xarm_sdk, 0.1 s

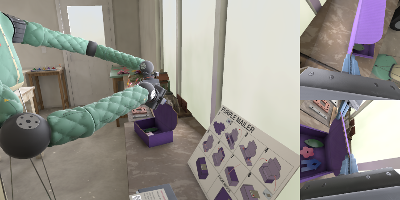R 877 70 224, 44 77 -46, 52 20 83, 2. L 835 279 176, 15 -46 -87, -94 -35 3, 2. Base. Camera 778 -999 560, 3 96 -29, 100 -4 -4
right.set_servo_cartesian([876.9, 69.7, 224.2, 119.2, -18.4, 139.9])
right.set_gripper_position(17)
left.set_servo_cartesian([835.2, 278.5, 175.9, 178.0, -29.0, -68.4])
left.set_gripper_position(14)
base.move(0.0, 0.0, 0.0)

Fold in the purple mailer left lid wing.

right.set_servo_cartesian([871.8, 67.5, 212.0, 105.2, -10.0, 143.9])
right.set_gripper_position(0)
left.set_servo_cartesian([835.2, 278.1, 176.2, 177.4, -29.8, -68.0])
left.set_gripper_position(0)
